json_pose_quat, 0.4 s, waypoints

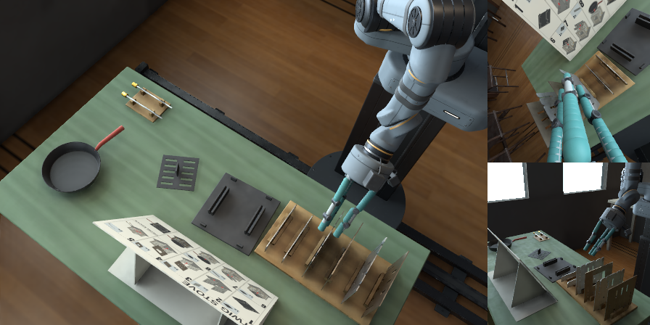R 519 1 972, 69 -2 -73, -5 -100 -2, 32. Base. Camera 970 25 1960, -42 -25 -87, -57 82 3
{"arm": {"position": [0.519, 0.001, 0.972], "rotation": [0.001, 0.929, -0.029, 0.370], "gripper": 0.032}, "base": [0.000, 0.000, 0.000]}

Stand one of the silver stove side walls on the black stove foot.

{"arm": {"position": [0.515, 0.007, 0.956], "rotation": [0.007, 0.927, -0.003, 0.375]}}
